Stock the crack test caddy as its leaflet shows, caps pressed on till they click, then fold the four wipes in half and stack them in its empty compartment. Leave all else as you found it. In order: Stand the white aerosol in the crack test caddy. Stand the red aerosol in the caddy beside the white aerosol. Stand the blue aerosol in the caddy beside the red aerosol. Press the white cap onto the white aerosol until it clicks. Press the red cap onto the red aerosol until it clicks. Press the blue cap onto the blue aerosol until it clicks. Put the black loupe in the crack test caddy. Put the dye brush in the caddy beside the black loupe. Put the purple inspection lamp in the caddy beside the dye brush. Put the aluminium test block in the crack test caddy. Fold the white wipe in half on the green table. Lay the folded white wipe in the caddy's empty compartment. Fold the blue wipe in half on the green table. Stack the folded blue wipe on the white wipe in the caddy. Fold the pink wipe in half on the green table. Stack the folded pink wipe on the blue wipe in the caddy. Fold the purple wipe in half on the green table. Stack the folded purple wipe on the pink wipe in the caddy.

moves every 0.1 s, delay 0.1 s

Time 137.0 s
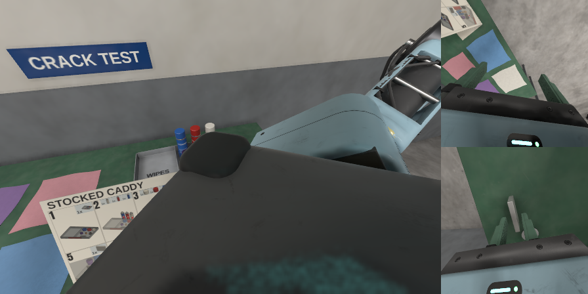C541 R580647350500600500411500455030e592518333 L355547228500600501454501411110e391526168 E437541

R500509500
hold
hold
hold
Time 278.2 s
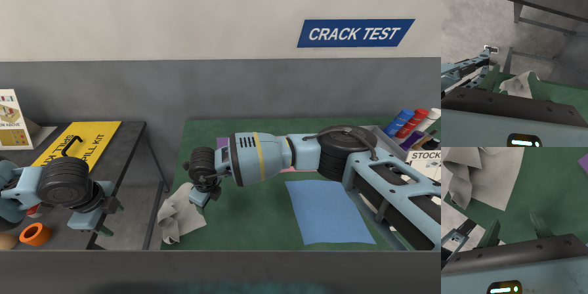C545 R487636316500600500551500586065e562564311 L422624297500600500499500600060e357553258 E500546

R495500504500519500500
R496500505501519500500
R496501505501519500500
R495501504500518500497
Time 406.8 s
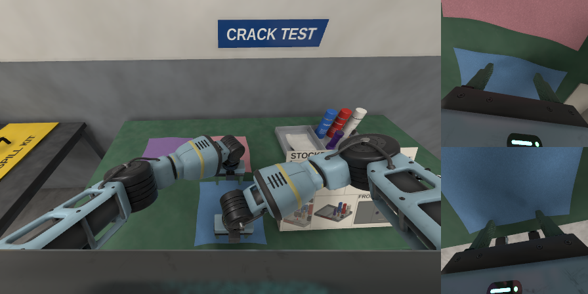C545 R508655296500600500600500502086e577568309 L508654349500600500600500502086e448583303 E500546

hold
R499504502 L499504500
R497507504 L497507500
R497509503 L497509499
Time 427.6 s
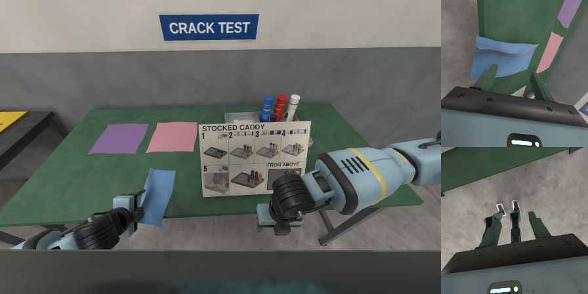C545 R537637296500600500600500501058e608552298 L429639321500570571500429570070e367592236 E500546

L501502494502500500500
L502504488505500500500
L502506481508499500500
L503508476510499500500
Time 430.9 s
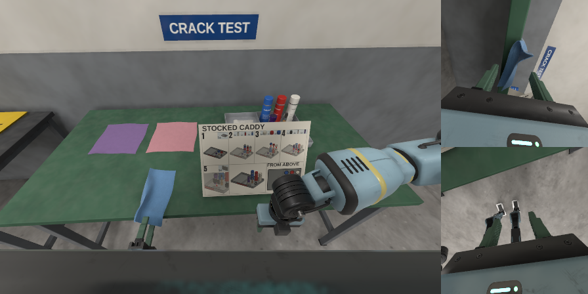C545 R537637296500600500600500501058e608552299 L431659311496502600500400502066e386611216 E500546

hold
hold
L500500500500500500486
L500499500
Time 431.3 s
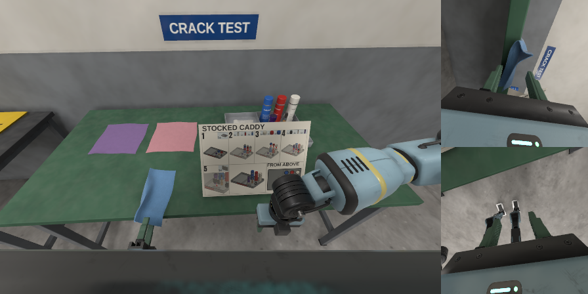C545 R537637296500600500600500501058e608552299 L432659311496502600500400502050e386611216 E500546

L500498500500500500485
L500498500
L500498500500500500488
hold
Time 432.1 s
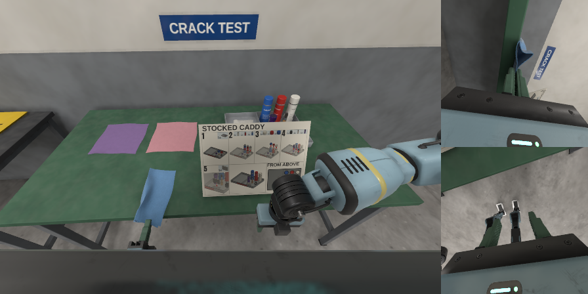C545 R537637296500600500600500501058e608552299 L431658311496502600500400502003e386611216 E500546

hold
hold
L500494501495500500500
L500488503491500500500
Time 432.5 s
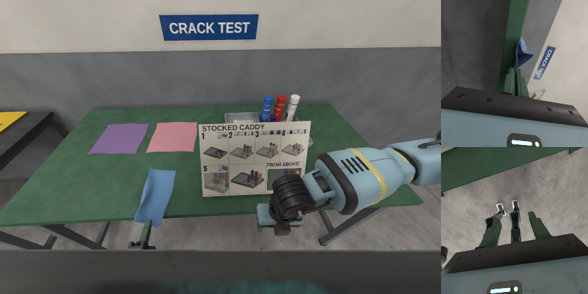C545 R537637296500600500600500501058e608552299 L431659311496502600500400502003e386611216 E500546

L499482504488500500500e483486498
L498480505485500500500e482484501
L497478508484500500500e481484506
L496477511484500499500e481484513
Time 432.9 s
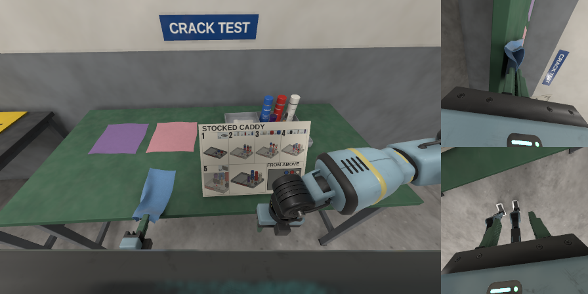C545 R537636296500600500600500501058e608552299 L431650313496522597499402522003e380606215 E500546

L495478513482499499500e480484521
L494475516482499500500
L494476515481500500500
L494476514480500499500
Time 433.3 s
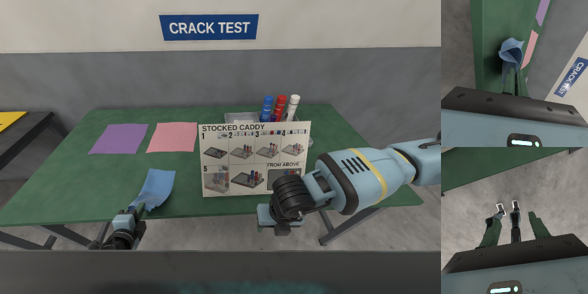C545 R537636296500600500600500501058e608552299 L429640319496546589498411546003e372599223 E500546

L494476513480500499500
L494476513481500499500
L493475512482497498500
L492475511483495496500
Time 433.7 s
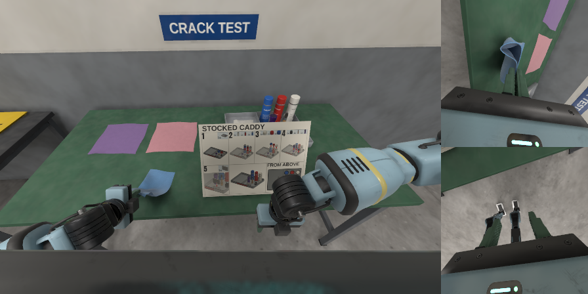C545 R537636296500600500600500501058e608552299 L426630324497566575498425566003e366591237 E500546

L491474510484492495500
L490473510485490494500
L490473510485490493500
L490473510485490494500
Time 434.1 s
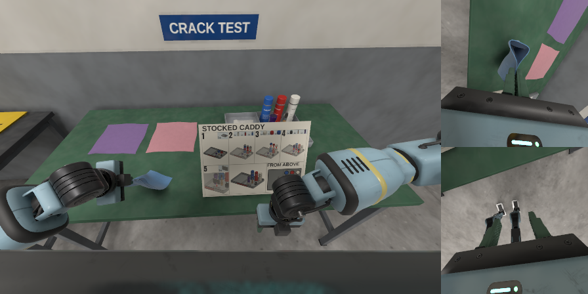C545 R537636296500600500600500501058e608552299 L422617329495584554483446582003e366588250 E500546

L490473509485490494500
L489473509486489494500e505486528
L487474507486489494500e498475524
L484475504487489494500e494470518
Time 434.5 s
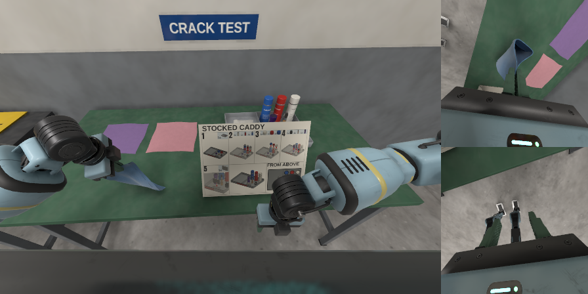C545 R537636296500600500600500501058e608552299 L417605334497594534466467588003e369584262 E500546

L479478501489487495500e490470508
L473479499493484497500e487468500
L469480496494483498500e484468493
L466483494494482497500e485471489
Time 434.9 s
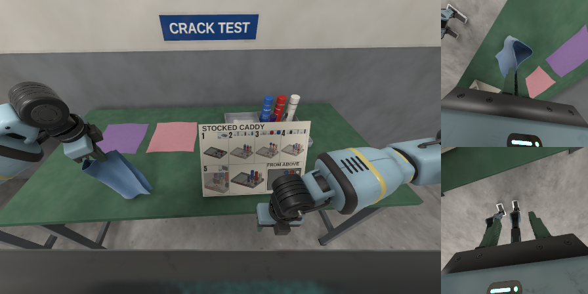C545 R537637296500600500600500501058e608552299 L407595334497598520446482582003e365571267 E500546

L465483493494482497500e487475487
L466482493495483498500e490477488
L466483493494483498500e492483490
L466483493494483498500e495487493
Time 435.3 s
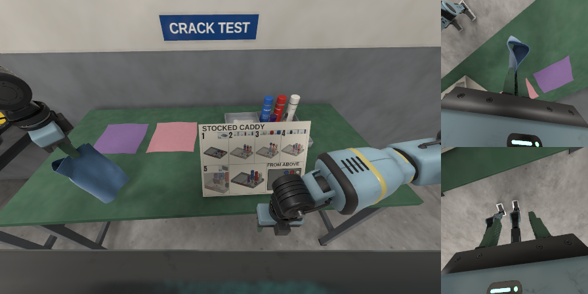C545 R537637296500600500600500501058e608552299 L392587331497599511426491567003e359560262 E500546

L467484493494483498500e495487492
L469483494495484499500e496486493
L475488495496487499500
L484492497497491499500
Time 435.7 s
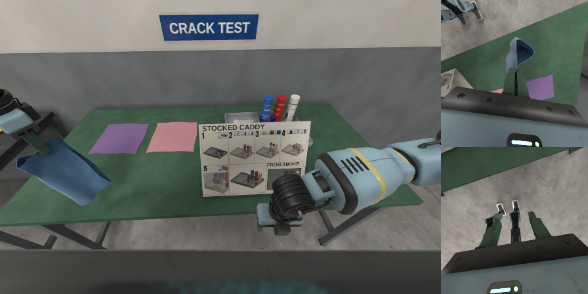C545 R537637296500600500600500501058e608552299 L379581328499600502412498547003e357553259 E500546

L492497498
hold
hold
hold
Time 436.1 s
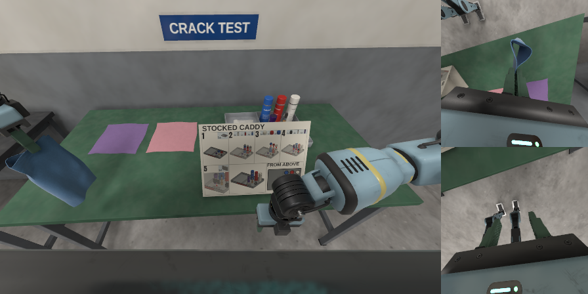C545 R537637296500600500600500501058e608552299 L375579327500600500409500542003e357552258 E500546

hold
B501500493
B503499481
B506497466
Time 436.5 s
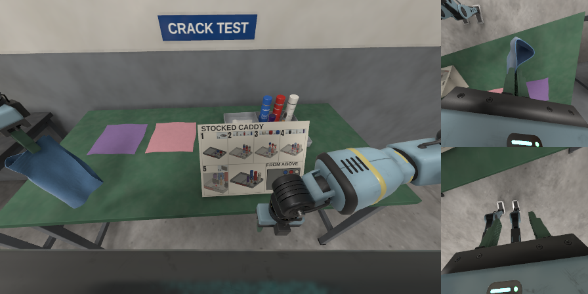C545 R537637296500600500600500501058e607552300 L376579328500600500409500542003e357553257 E500546

B508496452
B509496441
B510495434
B511494429
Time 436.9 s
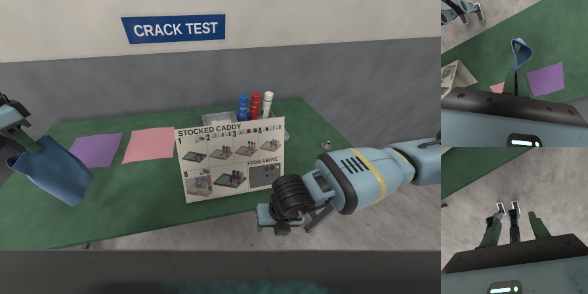C545 R537637296500600500600500501058e606552301 L376579328500600500409500542003e356553254 E500546

B511494428
B510494430
B510495435
B509496442
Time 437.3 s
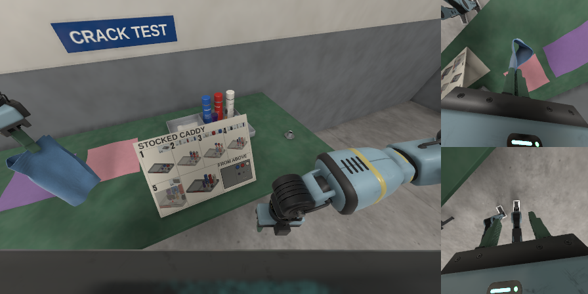C545 R537637296500600500600500501058e608552298 L376579327500600499409500542003e357553258 E500546

B507497453
B505497467
B503498482
L500499499 B501500492
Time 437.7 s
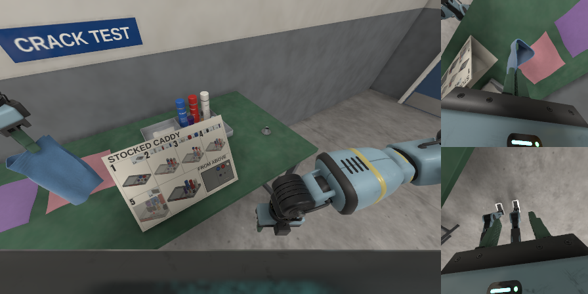C545 R537637296500600500600500501058e607552299 L375579327500600499409500542003e357553257 E500546

B503502488
B508504475
B514506459
B518508447
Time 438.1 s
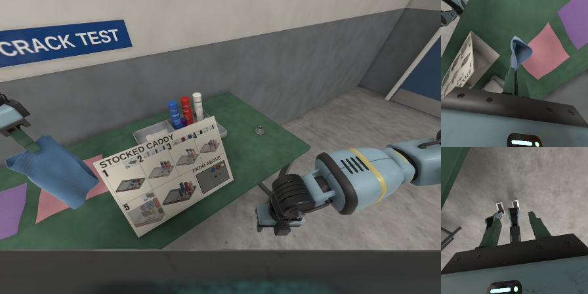C545 R537637296500600501600500501058e607552301 L375579328500600500409500542003e357552256 E500546

B521509437
B523509430
B524509427
B524510427
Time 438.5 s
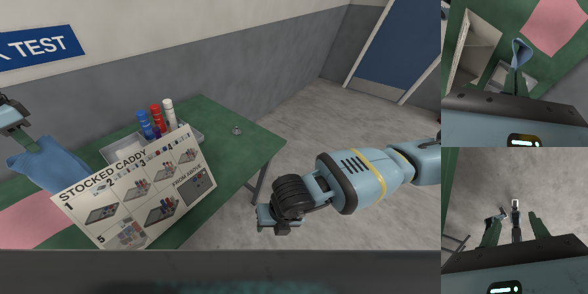C545 R537637296500600500600500501058e607552301 L376579328500600500409500542003e357553253 E500546

B523510430
B521509436
B518507446
L501499499501500500500 B514506457
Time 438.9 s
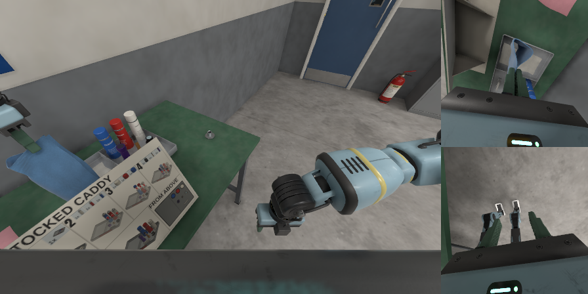C545 R537637296500600500600500501058e608552298 L376579327500600499409500542003e357553258 E500546

B510504470
B505502484
hold
hold
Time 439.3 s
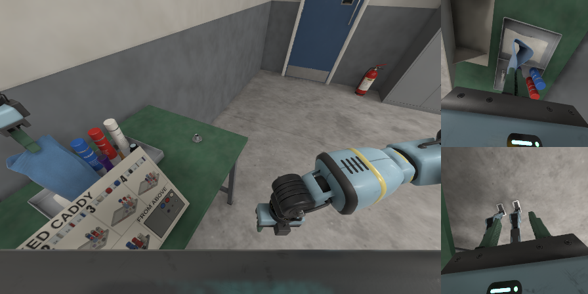C545 R537637296500600500600500501058e608552298 L376579327500600500409500542003e357552257 E500546

hold
hold
hold
hold
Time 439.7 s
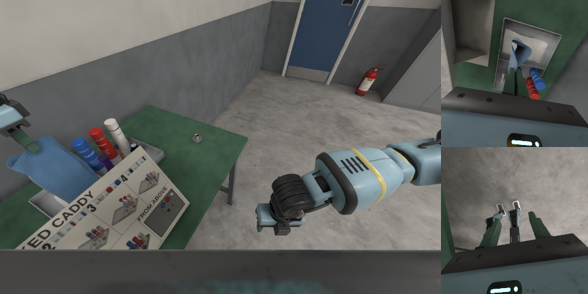C545 R537637296500600500600500501058e608552299 L376579328500600500409500542003e357552258 E500546

L493500503501500501500
L484500506501500503500
L473501511502500505500
L464502516503501506500
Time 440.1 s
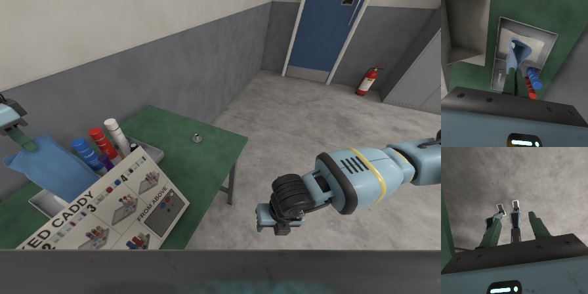C545 R537637296500600500600500501058e608552299 L371579330497600501409497542003e357552258 E500546

L459502518503501507500
L457502519503500507500
L456502519504500508500
L456501519504500508500
